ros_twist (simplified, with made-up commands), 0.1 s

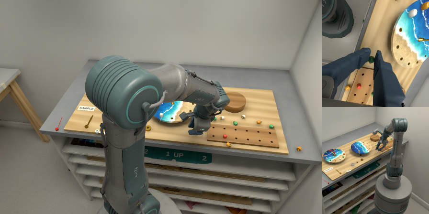R 398 -137 77, 26 25 -93, 95 13 30, 14. Base. Camera -201 -171 789, 68 19 -71, 21 -98 -5

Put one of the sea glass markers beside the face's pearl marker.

twist: {linear: {x: 0.063, y: 0.129, z: 0.085}, angular: {x: 1.80, y: 0.11, z: -0.38}}
gripper: {position: 0.011}
cmd_vel: {linear: {x: 0.000, y: 0.000}, angular: {z: 0.00}}
